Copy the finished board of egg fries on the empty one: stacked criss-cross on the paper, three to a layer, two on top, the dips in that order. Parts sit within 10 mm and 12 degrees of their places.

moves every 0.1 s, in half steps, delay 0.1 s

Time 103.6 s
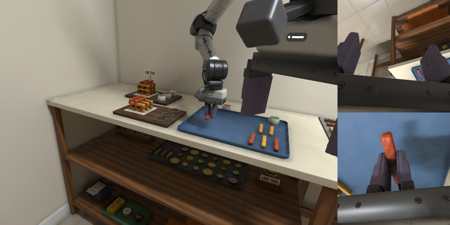C521 R543571435500600500414500551013e542486506 L538524302500600500456500590094e617486282

R402486559
R402484559
R404484561
R402486561500498500500
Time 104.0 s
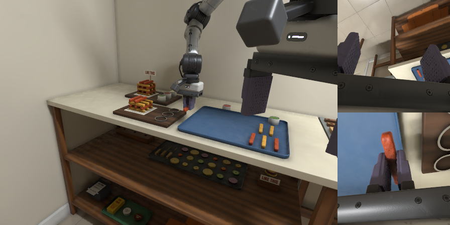C521 R522568448500600500413500550013e535475513 L538524302500600500456500590094e617486282

R404486559
R402486559
R404488561500498502500
R404490561
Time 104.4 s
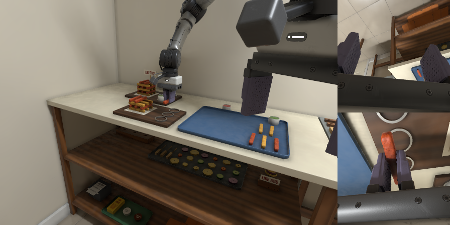C521 R502565461500600500413500549013e530466516 L538524302500600500456500590094e617486282

R406496558
R408500556
R426502544500498500500
R449502532
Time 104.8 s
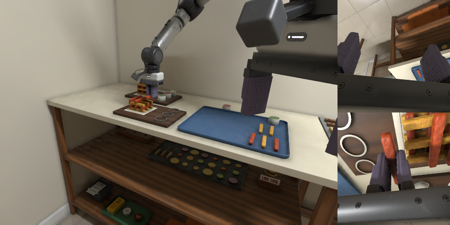C521 R482564473500600500412500548013e526463515 L538524302500600500456500590094e617486282

R476502517
hold
R500500500
hold
R500504500
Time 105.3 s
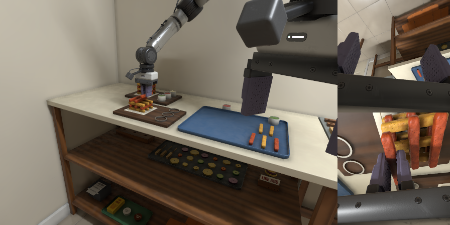C521 R477565476500600500412500548013e525464514 L538524302500600500456500590094e617486282

R500522498
R500538498
R500536498
R500522500500500500511e495510487
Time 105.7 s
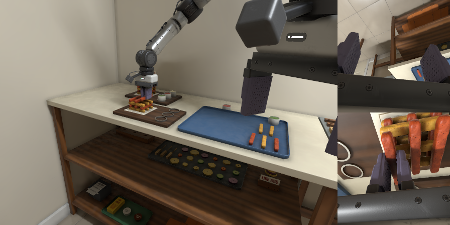C521 R477569476500600500412500548013e525467511 L538524302500600500456500590094e617486282

hold
hold
hold
hold
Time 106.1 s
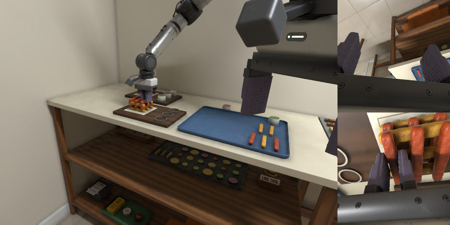C521 R477572476500600500412500548022e524468510 L538524302500600500456500590094e617486282

hold
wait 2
R502482500
R508464497
R537460488
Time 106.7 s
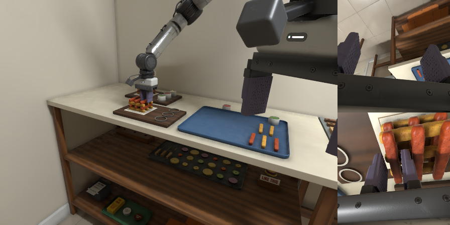C521 R477570476500600500412500548024e524467511 L538524302500600500456500590094e617486282

R570470478
R595490470500498500500
R601504467
R603510465
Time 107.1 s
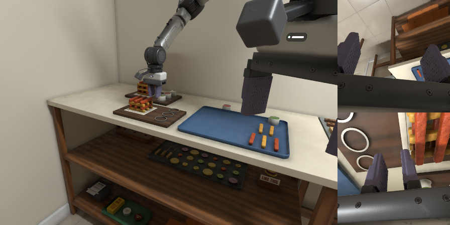C521 R490564472500600500412500547024e528461517 L538524302500600500456500590094e617486282

R603512467
R603512467
R603512465500498498500
R603510467
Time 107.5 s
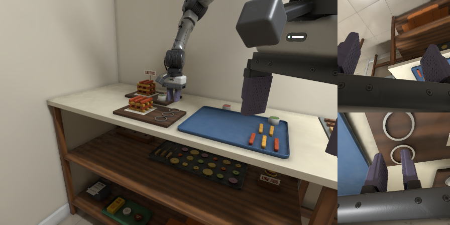C521 R512566465499600500412500547024e533463520 L538524302500600500456500590094e617486282

R603512467
R603512467
R603512465500498500500
R601510465
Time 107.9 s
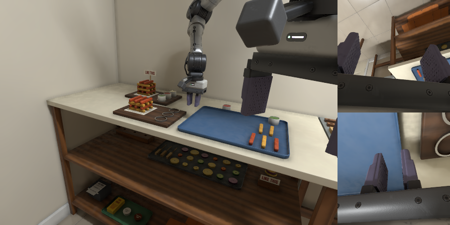C521 R534569458500600500411500546024e539470520 L538524302500600500456500590094e617486282

R601510467
R603512467
R603512467500498500500e542544481
R603512467e544544477
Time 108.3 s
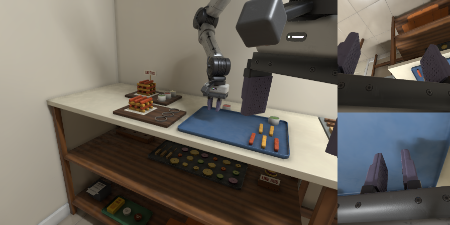C521 R556571450500600500411500545024e547479517 L538524302500600500456500590094e617486282

R603510467
R603510467
R603510467
R599510467500498500500
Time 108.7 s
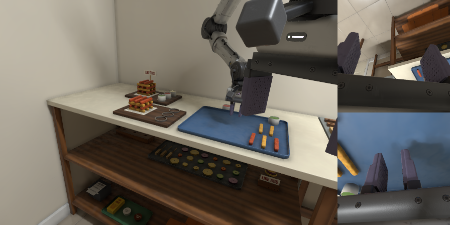C521 R578573443500600500410500544024e558488512 L538524302500600500456500590094e617486282

R593510470
R574508476
R552506482
R525502491
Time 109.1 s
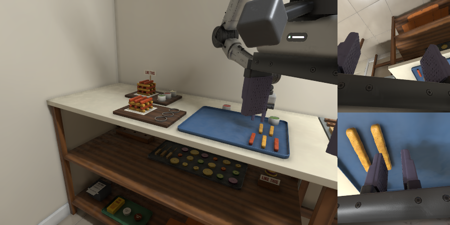C521 R597575437500600500410500544024e571496507 L538524302500600500456500590094e617486282

hold
hold
R500500500
R500506500
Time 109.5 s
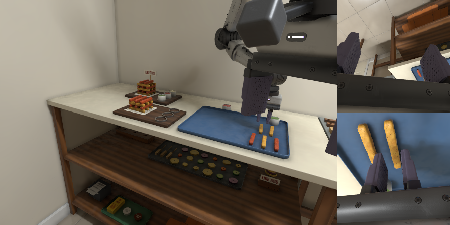C521 R601576436500600500410500544024e573497505 L538524302500600500456500590094e617486282

R500532500e495508487
R496556500500498500497
R498548498
R500524500
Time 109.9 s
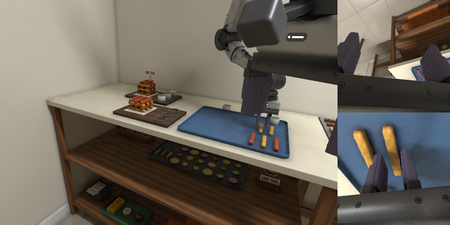C521 R600582436500600500410500543024e573498503 L538524302500600500456500590094e617485282

R500508500
hold
hold
R500500502500500500497
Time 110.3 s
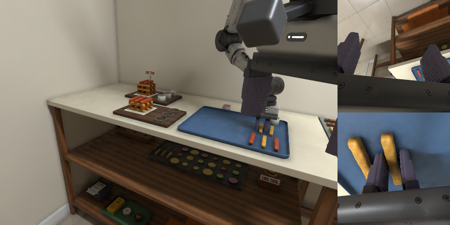C521 R600585436500600500410500543021e573499502 L538524302500600500456500590094e617485282

hold
R500500500500500500497
hold
R500500500500500500497
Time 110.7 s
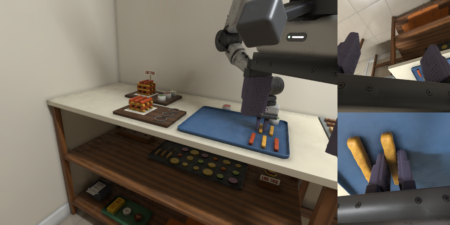C521 R600585436500600500410500543015e573499502 L538524302500600500456500590094e617485282

hold
hold
hold
R500478500500500500497
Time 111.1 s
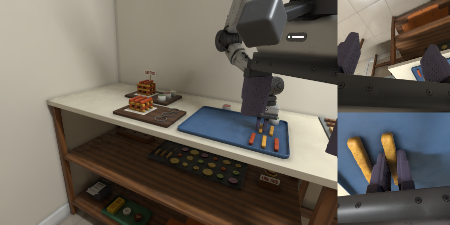C521 R600585436500600500410500543013e573499502 L538524302500600500456500590094e617485282

R492456503500496500500
R459450510500484500500
R424456520500472500500
R398468527500468500500
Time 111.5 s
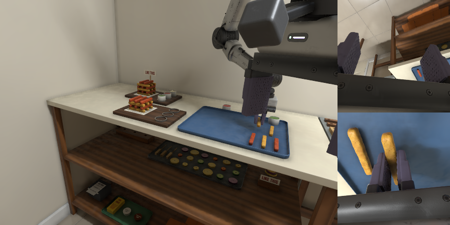C521 R595577437500600500407500536013e570496505 L539524302500600500456500590094e617485282

R393480532500466500500
R389488530500466500500
R389488530500466500500e417450517
R387488530500466500500
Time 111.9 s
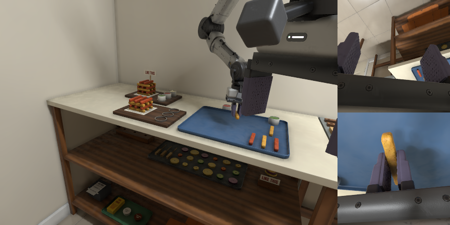C521 R572573444500600500401500511013e552487511 L538524302500600500456500590094e617485282

R387488530500466500500
R389488530500468500500
R389488532500468500500
R389488532500466500500
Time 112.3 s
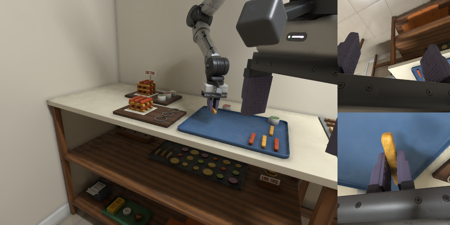C521 R548570450500600500401500487013e538476514 L538524302500600500456500590094e617486282

R389488532500466500500
R389488530500466500500
R389488530500466500500
R389488530500466500500
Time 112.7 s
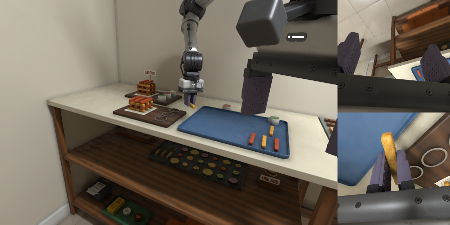C521 R524567457500600500407500462013e529465515 L538524302500600500456500590094e617486282

R389488532500466502500
R389488530500466502500
R389488530500466500500
R389488530500464500500
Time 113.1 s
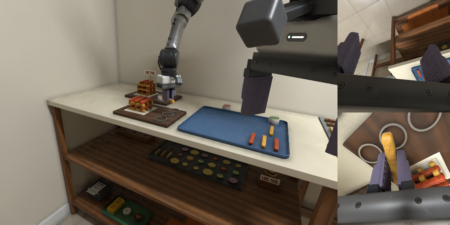C521 R500565463500600500419500441013e523459514 L538524302500600500456500590094e617486282

R389488530500464500500
R393488530500466500500
R396488527500466500500
R416490523500464502500
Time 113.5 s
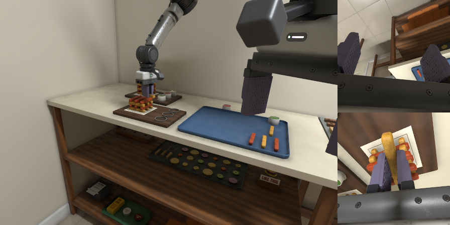C521 R476562470500600500437500423013e517457510 L538524302500600500456500590094e617486282

R441494516500466502500
R471498509502480500500e488498485
hold
hold
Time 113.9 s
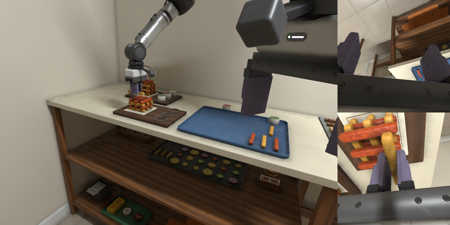C521 R466561473500600500452500412013e514458506 L538524302500600500456500590094e617486282

R502500502
hold
hold
R502520500
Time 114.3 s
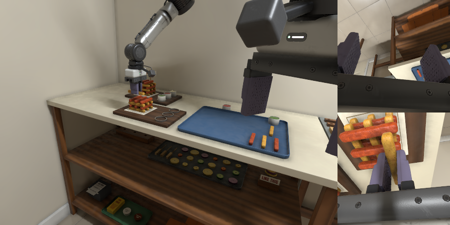C521 R466561473500600500452500412013e514457505 L538524302500600500456500590094e617486282

R502540500
R504538498
R502522498500498500511
hold
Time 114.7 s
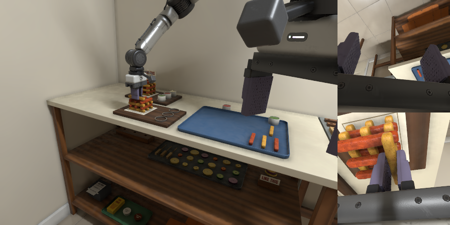C521 R466568473500600500452500412013e514461502 L538524302500600500456500590094e617486282

R498502500
hold
hold
hold
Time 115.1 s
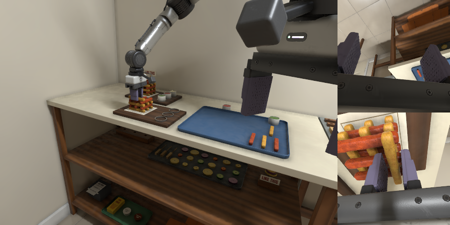C521 R466568473500600500453500412024e514462502 L538524302500600500456500590094e617486282

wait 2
R502480500500502500500
R508462497500504500500
R534460482500514500500
R565472465500526500500
